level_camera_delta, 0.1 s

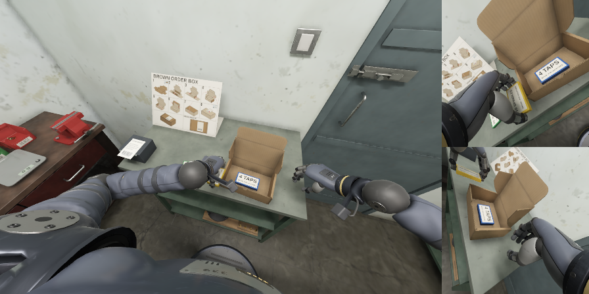R 293 501 243, -8 98 15, -47 -18 87, 24, tips 15 27 124, 21 66 125, 4 66 125, -12 67 121, -27 69 109. L -14 524 289, 2 100 5, -38 5 -93, 76, tips 15 -4 125, 21 -94 126, 4 -94 126, -13 -93 121, -28 -93 108. Base. Head 15 50. Camera 1474, 0 77 64, 100 0 0

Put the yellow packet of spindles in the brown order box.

R500500500500500500499t500500500i500500500m500500500r500500500l500500500 L548501488500500500486t499489500i500504501m500504500r500503500l500500500 B500500500
